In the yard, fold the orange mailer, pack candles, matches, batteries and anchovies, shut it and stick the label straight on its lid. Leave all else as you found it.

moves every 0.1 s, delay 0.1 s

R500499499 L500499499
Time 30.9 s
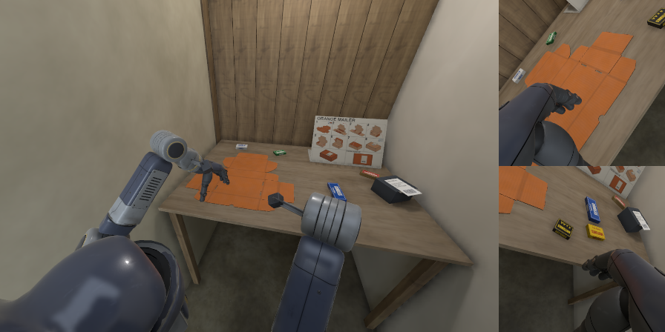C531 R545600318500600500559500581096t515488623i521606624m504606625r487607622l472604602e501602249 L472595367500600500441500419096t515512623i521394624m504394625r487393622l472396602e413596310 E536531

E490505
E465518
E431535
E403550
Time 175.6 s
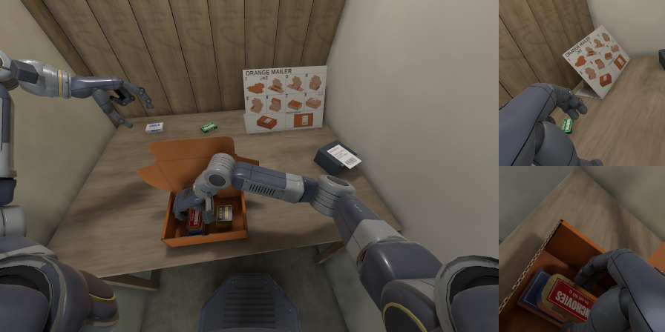C550 R457627309499600500400499492054t515510624i524579626m507579626r490542556l478542551e557596308 L423567356543590503447528420062t515492624i524415626m506415626r490460566l479461559e384575275 E500550

R504460496t500497500r500498506l500499504e496478511
R516460495498505501500r500499504l500499503
R538461495495515504500r500500503l501499506
R552466497493521507500r500500502
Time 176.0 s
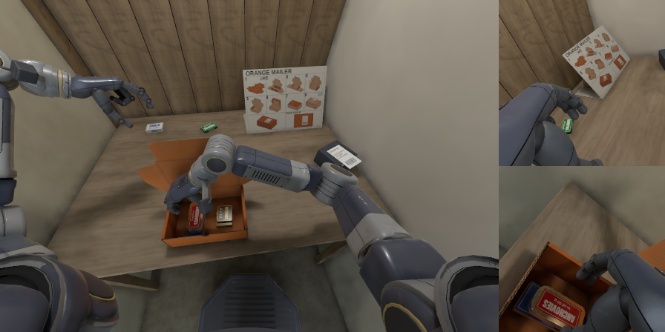C550 R462612307498600498400498498064t515507624i524586626m507586626r490540561l478540555e563591311 L423567356543590503447528420062t515492624i524415626m506415626r490460566l479461559e384576274 E500550

R554476499493522508500r500500502e550514482
R551483500493521507500r500500502e547515477
R549486500494520507500r500500502l500500501e542517472
R547488502495519507500r500500502e539518468
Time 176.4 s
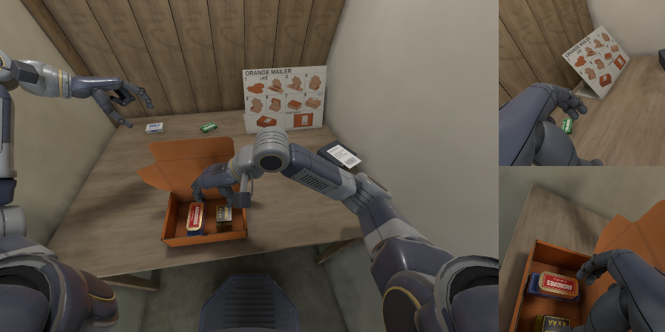C550 R486601307483598491407487534064t515507624i524586626m507586626r490540564l479539559e583598301 L423567356543590503447528420062t515492624i524415626m506415626r490460566l479461559e383576274 E500550

R547490507496517507500
R547492509496516506500
R547493510497516506500
R547494512498515507500
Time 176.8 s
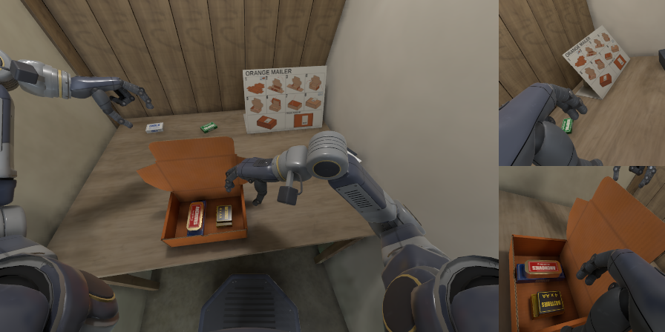C550 R503597310472595491419481555064t515507624i524586626m507586626r490540566l479539560e597606284 L423567356543590503447528420062t515492624i524415626m506415626r490460566l479461559e383576275 E500550

R548495515499515507500
R550496517499515507500e511515458
R550497518499515506500
R539498514499512505500
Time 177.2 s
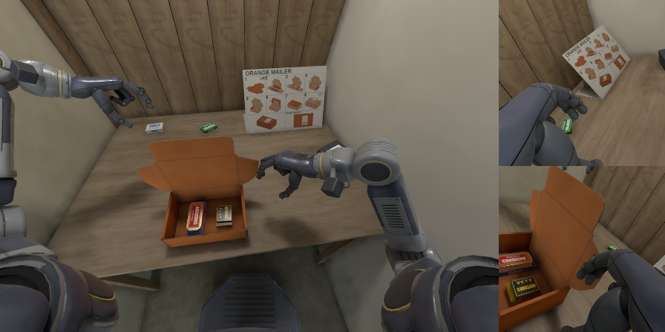C550 R526595318459591499438473574064t515507624i524586626m507586626r490540566l479539560e601614265 L423567356543590503447528420062t515492624i524415626m506415626r490460566l479461559e383576275 E500550

R519499506
R504500501500501500500
hold
hold
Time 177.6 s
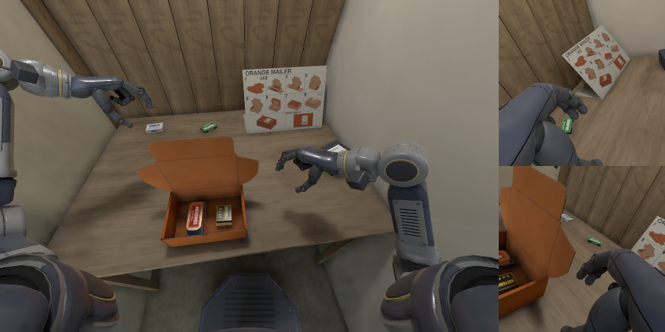C550 R531595320457590500443472577064t515507624i524586626m507586626r490540566l479539560e601615262 L423567356543590503447528420062t515492624i524415626m506415626r490460566l479461559e383575275 E500550

hold
hold
R500500499
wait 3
B497500501
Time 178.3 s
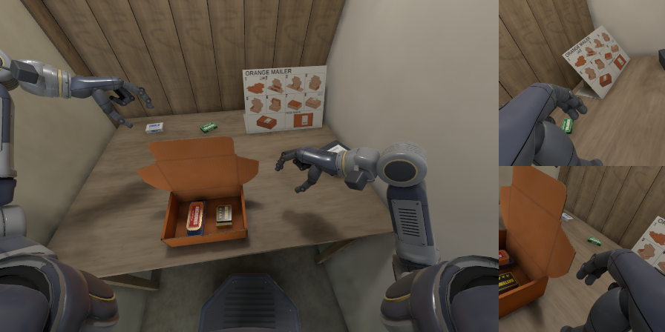C550 R531595320457590500443472577064t515507624i524586626m507586626r490540566l479539560e601615262 L423567356543590503447528420062t515492624i524415626m506415626r490460566l479461559e383575275 E500550

B487499503
B474499506
B461498509
B450498511
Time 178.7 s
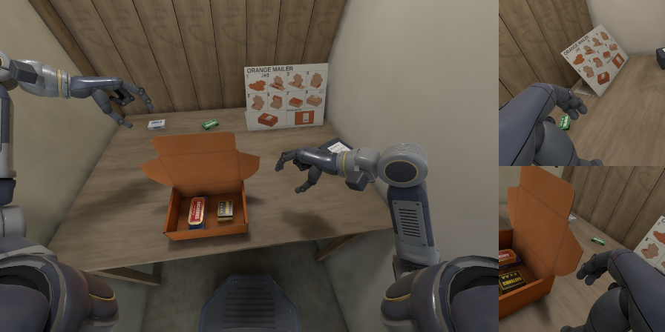C550 R531595319457590500443473577064t515507624i524586626m507586626r490540566l479539560e601615263 L423567355543590503447527420062t515492624i524415626m506415626r490460566l479461559e383575276 E500550

B442497513
B439497514
B439497514
B441497513
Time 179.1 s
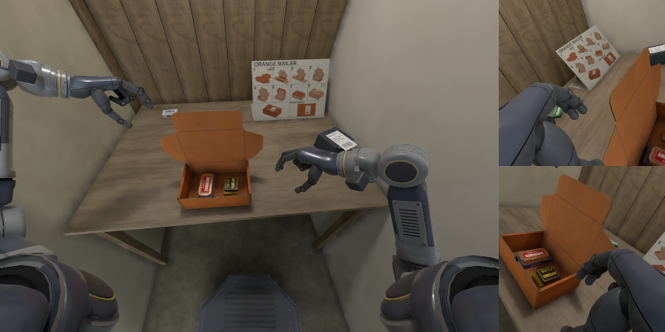C550 R531595320457590500443472577064t515507624i524586626m507586626r490540566l479539560e601615263 L423567356543590503447528420062t515492624i524415626m506415626r490460566l479461559e383576275 E500550

B447497512
B456498510
B468499508
B481499505
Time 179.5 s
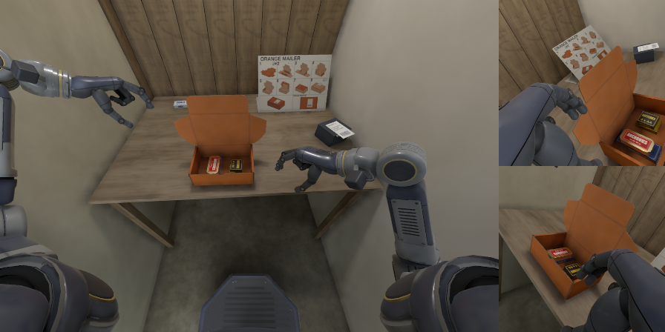C550 R531595321457590501443472577064t515507624i524586626m507586626r490540566l479539560e601615264 L423566357543590503447528420062t515492624i524415626m506415626r490460566l479461559e383576277 E500550

hold
hold
hold
hold
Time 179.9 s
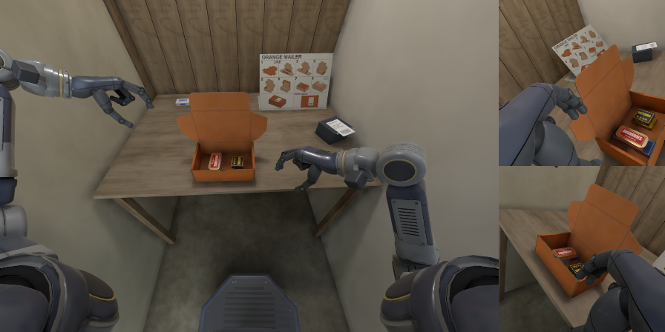C550 R531595320457590500443473577064t515507624i524586626m507586626r490540566l479539560e601615262 L423567356543590502447527420062t515492624i524415626m506415626r490460566l479461559e383575274 E500550

hold
hold
hold
hold
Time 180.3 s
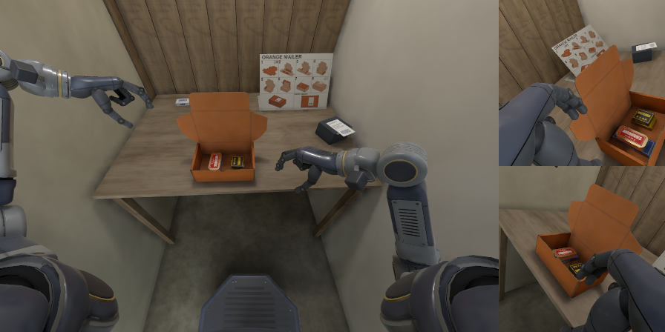C550 R531595320457590500443472577064t515507624i524586626m507586626r490540566l479539560e601615263 L423567356543590503447528420062t515492624i524415626m506415626r490460566l479461559e383576275 E500550

hold
R501503499e500503500 L501502499e500503501
R501509498e500510500 L501509498e500510500
R500517498e499518500 L500517498e500518500
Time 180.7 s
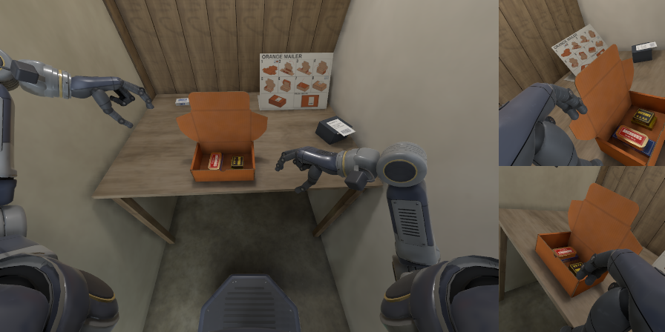C550 R531595320457590500443472577064t515507624i524586626m507586626r490540566l479539560e601615262 L423567356543590503447528420062t515492624i524415626m506415626r490460566l479461559e383575275 E500550

R500524499e498523498 L500523499e501523500
R500526500e497525497 L500525499e501525500
R501523500e498522499 L501523499e501523500
R501520499e500520500 L501520499e500520501
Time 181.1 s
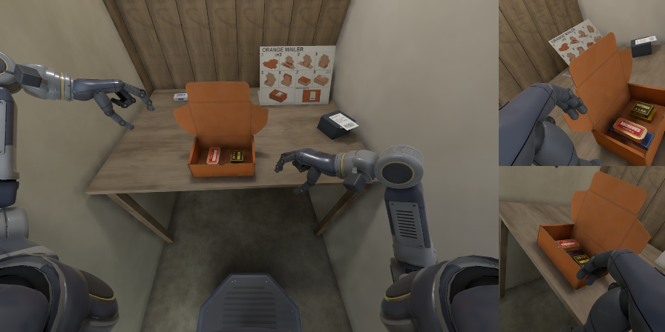C550 R531597320457590500443472577064t515507624i524586626m507586626r490540566l479539560e600616261 L423569356543590503447528420062t515492624i524415626m506415626r490460566l479461559e384576274 E500550

R501518498e501519501 L501518499e500519501
R501515499e503517504 L500515499e500517502
R501509499e505510506 L500508499e500511502
hold
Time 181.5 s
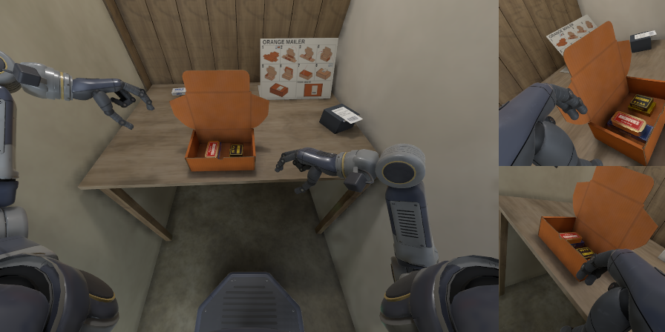C550 R531595320457590500443473577064t515507624i524586626m507586626r490540566l479539560e601615262 L423567356543590503447528420062t515492624i524415626m506415626r490460566l479461559e383576275 E500550

hold
R500499499
hold
Rt500501500m500499500 Lt500499500m500501500
R496494506501502500500t500510500i500491500m500491500 L500501503498496498500t500491500i500508500m500509500
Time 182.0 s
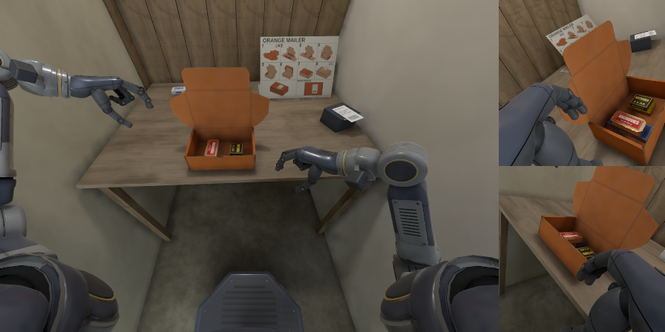C550 R531595320457590500443472577064t515507624i524586626m507586626r490540566l479539560e601615263 L423567356543590503447528420062t515492624i524415626m506415626r490460566l479461559e383575275 E500550

R490483516502505499500t500512500i500488500m500488500 L498503508494490495500t500488500i500511500m500512500
R484473526504508497500t500512500i500488500m500488500 L496505511492486493500t500488500i500511500m500511500
R479467532506510497500t500502500i499499500m500498500 L496506513492485491500t500495499i500502499m500503499
R477464533508513497500t500507499i499497499m500497499r500500498l500501498 L495506512492485491500t501483496i499508498m500508497r500500498l500500498
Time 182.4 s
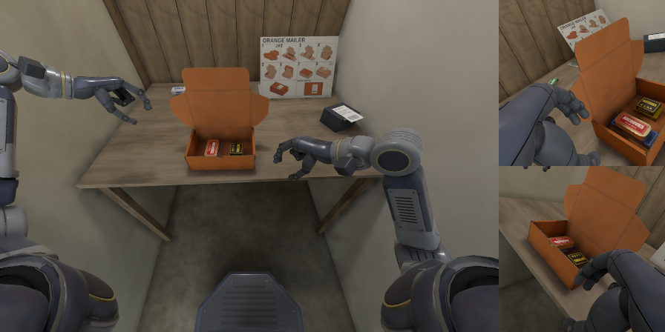C550 R524585331461591509450470581040t515519624i524574626m507574626r490540566l479539560e604603279 L422568361551586502465523409038t515480624i524426626m506427625r490460566l479461559e384577275 E500550

R477464533509515497500t500499500i500499500m500499500r500500501l500501500 L496505512493485490500t500499500i500503500m500502500r499500500l500500501
R477463532510516496500t500502499i500496499m500496499r500501500l500500499 L496505511494484490500t501490498i499508499m500507499r500500498l500500499
R477464532510517496500t500501500i500499500m500499500r500500501l500500501 L496505511495484490500t500507502i501498501m500497502r500500501l500500501e499506494
R477464533511518496500t500504500i500499500m500498500 L495505511495484489500t500505501
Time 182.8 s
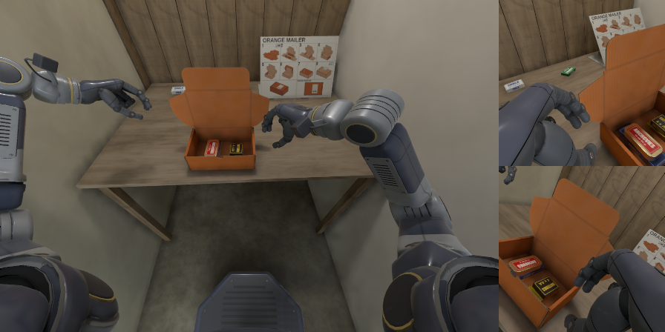C550 R514569347471591530468461586036t515521624i524572625m507572625r490540565l479539559e597584300 L420571367563578507490517402025t516472623i523432625m506432624r490460565l479461559e384580273 E500550

R477464534511518496500t500501501m500500501e468452534 L496505511496484489500m500496501
R476465534510517495500t500502500i500499500m500498500 L497506511497484489500i500499500
R477465533509516496500t500499500i500500501m500501500 L497506510498484488500
R478465533508514496500i500500501 L496506510498483488500
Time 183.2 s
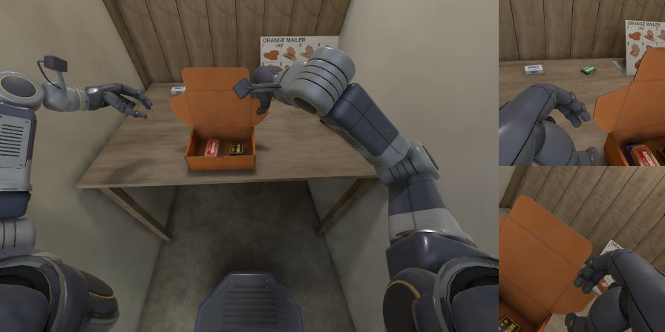C550 R504553363487587548487450586033t515523624i524572625m507571625r490540566l478539560e581564313 L419573372572566520517511402035t515478624i524428625m506428625r490460566l479461559e384585270 E500550

R478465534508513497500i500501500 L497505510499483488500
R477470536506510497500i500500499e460470508 L498505510500483488500
R475479539504507498500e464476504 L498506510501483488500
R475493537 L498506510502483488500e504513493
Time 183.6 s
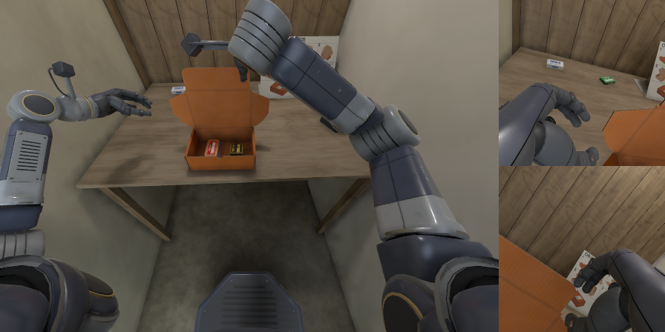C550 R494540379498583556498444583035t515522624i524572625m507572625r490540566l478539560e564550317 L417575378576553538543505410035t515478624i524428625m506428625r490460566l479461559e386591267 E500550

R477508533502501500500 L498506511502482488500
R485513522 L499503507502487491500
R496509509 L501501502501494496500
hold
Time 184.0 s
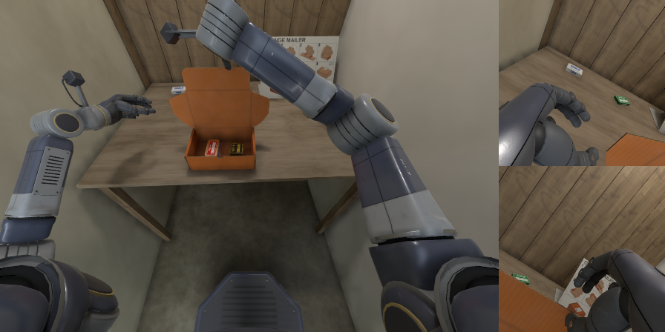C550 R487542389499582558499442582035t515522624i524572625m507572625r490540566l478539560e556550318 L416577382574542553558500419035t515478624i524428625m506428625r490460566l479461559e388596265 E500550

R502501499
Rm500499500
R501508499t500504500i500496500m500495500
R501520499
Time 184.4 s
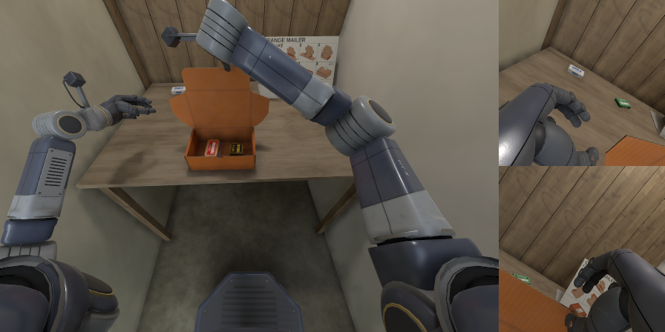C550 R487544389499582558499442582033t515523624i524571625m507571625r490540566l478539560e557551318 L416577382573542554559500419035t515478624i524428625m506428625r490460566l479461559e388596265 E500550

R502525500t500504500i500496500m500495500
R502522499t500504500i500496500m500495500
R501514498i500496500m500495500
Rt500503500i500496500m500494500
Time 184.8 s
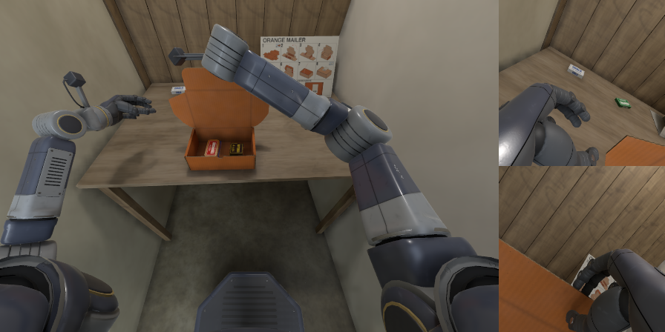C550 R487553389499582558499442582023t515527624i524566625m507565626r490540566l478539560e558557318 L416577382573542553559500419035t515478624i524428625m506428625r490460566l479461559e388596265 E500550

R501502501503500500500t499504500i500496500m500494499
R502503504508500500500i500496500m500494499
R502505505512500500500t500504500i500496500m500495500
R501507503514500500500t500504500i500496500m500496500e509511499
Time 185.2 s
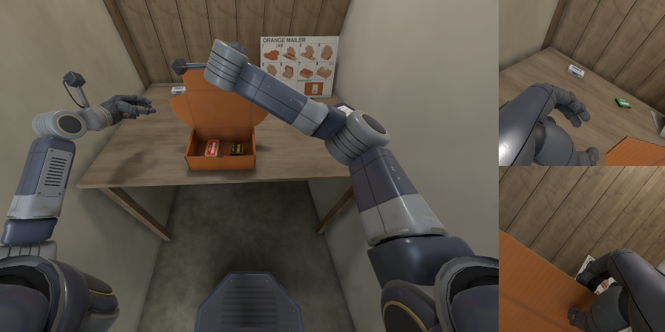C550 R487554391499575566499434575012t515532624i524561625m507557625r490540566l478539560e560560318 L416577382573542553559500419035t515478624i524428625m506428625r490460566l479461559e388596265 E500550

R501509500516500501500t500504500i500496500m500495500e508513499
R501512498516500501500t500499500i499500500m500495500e509517498
R501516498516500500500t500501500i499497499m500499500e506518498
R501521499517500500500t501506498i499491497m499497497r500500499l501500499
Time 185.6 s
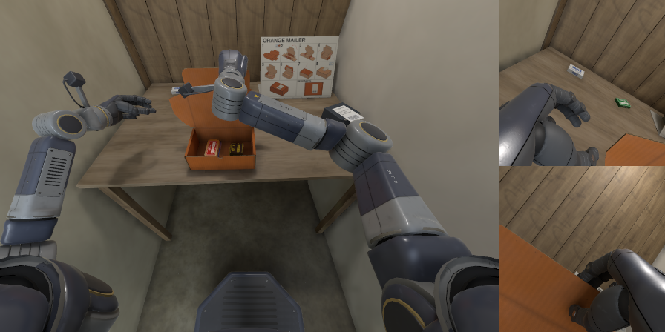C550 R487557391499557582499418557012t515533624i524565626m507555626r490540566l478539560e564566318 L416577382573542554559500419035t515478624i524428625m506428625r490460566l479461559e388596265 E500550

R501523500518500500500t502513496i498487496m499494496r500500497l501500497
R501525501517500500500t502514495i498484495m499492495
R501526501517500500500t501512496i498488497m499492496r500500497l500500497
R501526501516500500500t500506498i499492498m499488494r500500497l500500498e498516497
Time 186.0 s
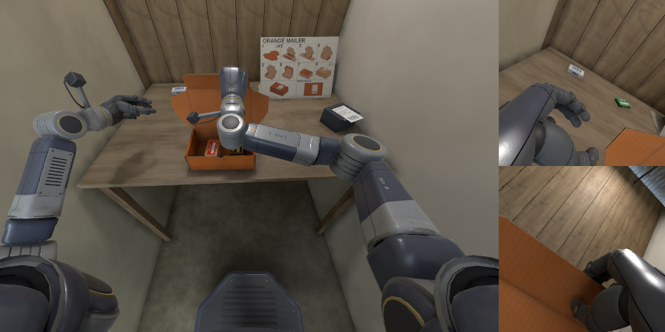C550 R487562391499535594500406535000t516545620i524560625m507558627r490540563l479540557e565575317 L416577382573542554559500419035t515478624i524428625m506428625r490460566l479461559e388596266 E500550

R500525500515500500500t500501500i498491497m499484492r500500497l500500498
R500523500513499500500t500499501i498490497r500500497l501501498
R500520500512499500500t500501500m498484492l500501498
R500518499511500500500t500505498i499495499m497487493r500501498l500501498
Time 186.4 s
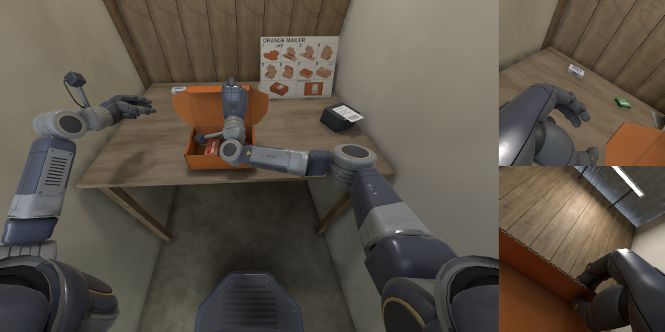C550 R487569391498511599500401511000t516542622i523557624m508557626r491540559l479540554e563580315 L416577382573542553559500419035t515478624i524428625m506428625r490460566l479461559e388596265 E500550

R500514499508500500500t501507497i500497499m498488494l500500498 L500499499
R501508500r499501498l500501498
Rr499501499
hold
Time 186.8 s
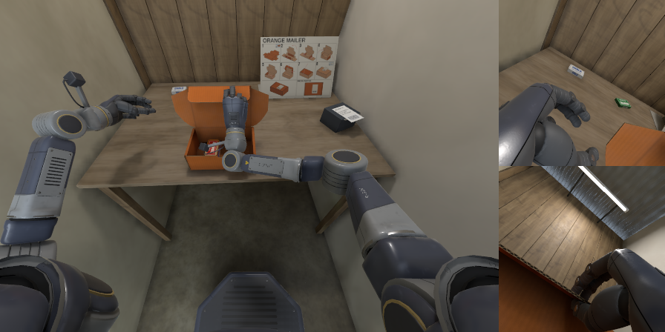C550 R487571391498502600500400502001t516541622i524558625m507558626r490541557l479541552e561582315 L416577382573542554559500419035t515478624i524428625m506428625r490460566l479461559e388596265 E500550

hold
R500499501495500500500t500504498i500498499m499494497
R500490501489500500500t500499500i500501500m500501500
R501483501484500500500t500498500i500502500m500502500
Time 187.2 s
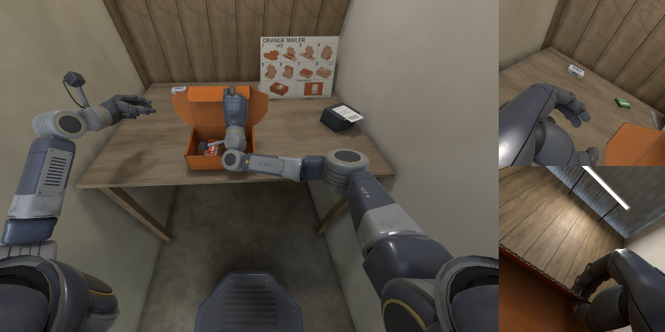C550 R487569391498512599500401512003t516541622i524559625m507559626r490541557l478542551e563581315 L416577382573542553559500419035t515478624i524428625m506428625r490460566l479461559e388596265 E500550

R501480501482500500500t500497500i500503500m500503500e507486503
R501481501482500500500t500496500i500504500m500504500e504483504
R501482500482500500500t500490501i500509500m500510499r500499502l500499502
R501484500483500500500t500485502i500511501m500512500r501497504l501498503
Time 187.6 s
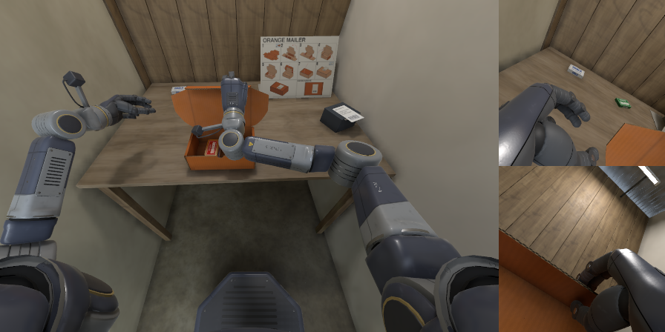C550 R487562391498538592500408538017t516534623i524566625m507566626r490541558l478541552e565574316 L416577382573542554559500419035t515478624i524428625m506428625r490460566l479461559e388595265 E500550

R501484500485500499500t500487502i500508501m500508500r500499508l501498505
R502484490488499500500t499491501r500500507l500500504
R503482473492498501500m500500499r500500506l500500502e504488501
R506483462495497502500r500501505l500500502e510493499
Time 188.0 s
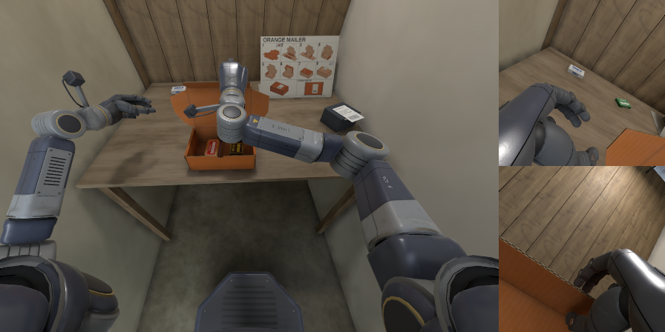C550 R487556384496552585499415552034t515522624i524571626m507572625r490539566l478540557e566569317 L416577382573542553559500419035t515478624i524428625m506428625r490460566l479461559e388596265 E500550

R507485459496496503500r500501502e513498498
R514491471493495505500r500501499l500500502e516500497
R523497489489495507500e525504494
R535502500485495511500e534511489
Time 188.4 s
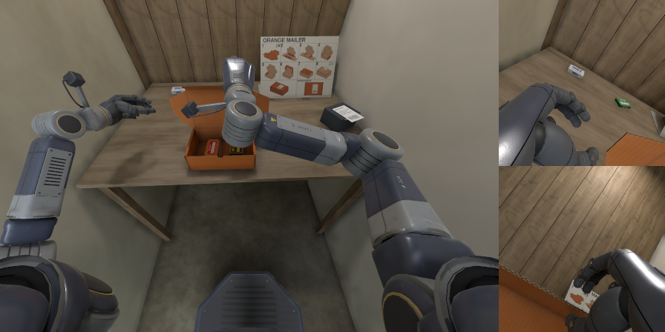C550 R492553374487560579501421561034t515522624i524571626m507572625r490540566l478540559e574568315 L416577382573542553559500419035t515478624i524428625m506428625r490460566l479461559e388595265 E500550

R548506503481495516500e543518482
R556509503479496521500l501499501e543523477 L503500501
R559510504479498525500e538528473 L504499504
R554513504480501529500e529533472 L505499506
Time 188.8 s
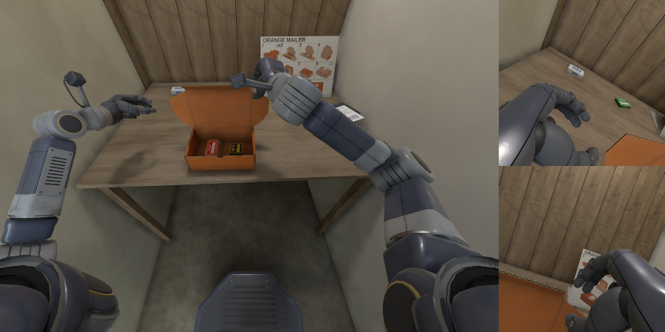C550 R516558376459573555520449584034t515522624i524571626m507572625r490540566l479539560e592579306 L417577383573542553559500419035t515478624i524428625m506428625r490460566l479461559e388595266 E500550

R546516503482503530500e519535473 L505499506
R535521508485505530500e507537477 L504499506
R525525516488508530500e497537481 L504499506
R517532526491510529500 L504499507
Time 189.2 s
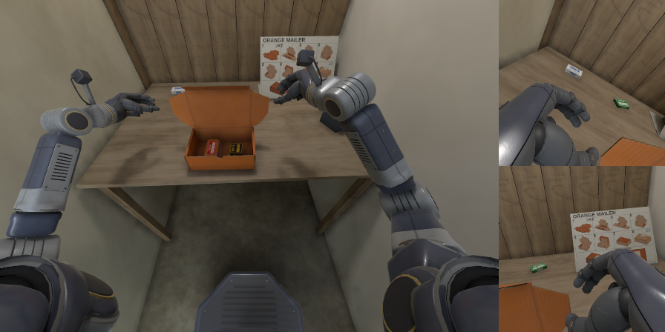C550 R529567381432558545544482588034t515522624i524571626m507572625r490540566l479539560e596594295 L418577387573542553559500419035t515478624i524428625m506428625r490460566l479461559e388594269 E500550

R512537535493512529500 L504499506
R507530529495510522500 L504499504
R503514512
R501502501
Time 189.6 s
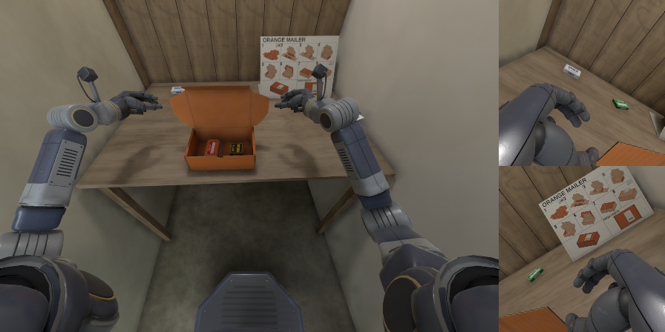C550 R531577390424542550555500583034t515522624i524572626m507572625r490540566l479539560e589606291 L420577388573542553559500419035t515478624i524428625m506428625r490460566l479461559e389594270 E500550

R500499498501501500500 L500499498
hold
hold
hold
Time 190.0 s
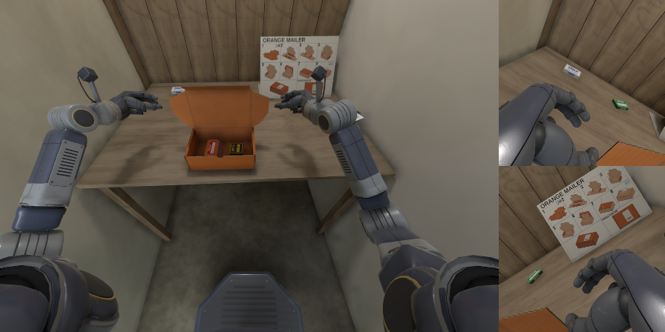C550 R531577390425542551556500583034t515522624i524572626m507572625r490540566l479539560e589606291 L419577388573542553559500419035t515478624i524428625m506428625r490460566l479461559e389594270 E500550

R501499499
hold
R502498499 L500499500
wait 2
R499499499 L503499499
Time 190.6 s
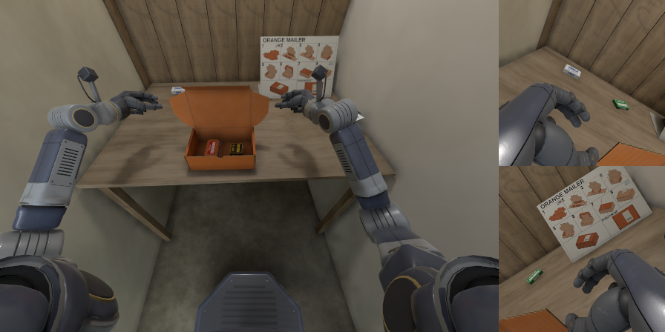C550 R532577390425542551556500583034t515522624i524572626m507572625r490540566l479539560e589606291 L419577389573542553559500419035t515478624i524428625m506428625r490460566l479461559e389594271 E500550

R491499500 L511499499
R483500500500499500500 L519499500
R479500500e493496508 L523499501
R479500500e493495509 L524499502
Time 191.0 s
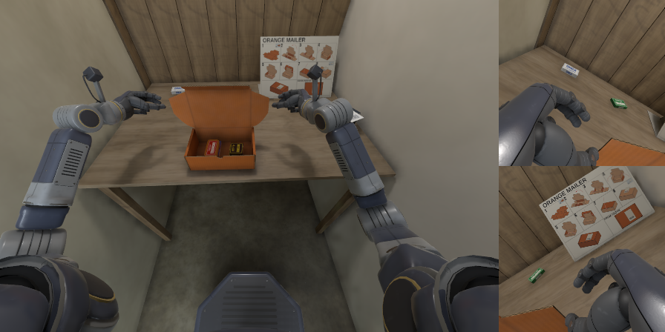C550 R525577391425542550555500583034t515522624i524572626m507572625r490540566l479539560e587605294 L426577389573542553559500419035t515478624i524428625m506428625r490460566l479461559e390594272 E500550

R478499500 L524499501
R480499499 L522499501500499500500e503499507
R488499499 L514499500
hold
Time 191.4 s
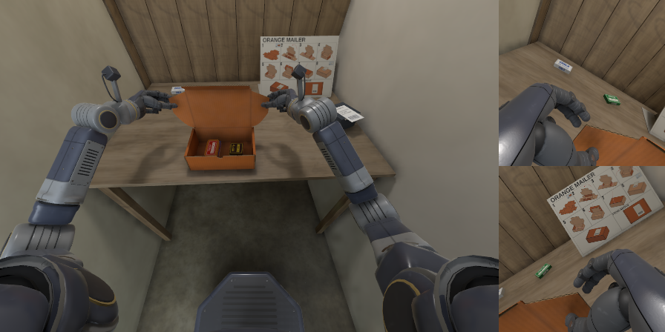C550 R517577391424542550555500583034t515522624i524572626m507572625r490540566l479539560e583604297 L434577390573542554560500420035t515478624i524428625m506428625r490460566l479461559e391594275 E500550

hold
hold
Rt500504500i500494500m500496500 Lt500495500i500505500m500505500
hold
Rt500504500i500494499m500496500 Li500505500m500505500
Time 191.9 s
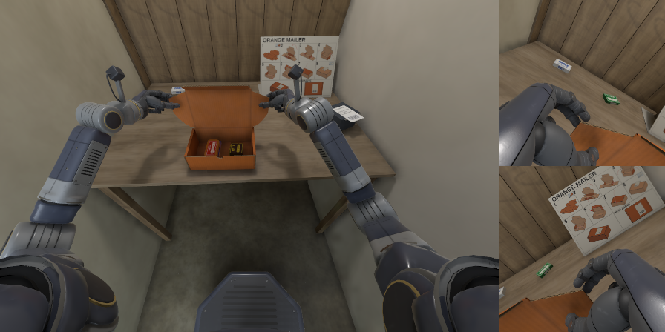C550 R517577391425542550555500583028t515525624i524567626m507569625r490540566l479539560e583604297 L434577390573542554560500420028t515475624i524432625m506431626r490460566l479461559e391594275 E500550

Rt500503500i500494499m500496500 Lt500496500i500505500m500506500
Rt500503500i500495500m500496500 Li500505500m500505500
Rt500503500m500496500 Lt500497500i500505500m500506500
Rt500504500i500496500m500495500 Lt500496500i500505500m500506500
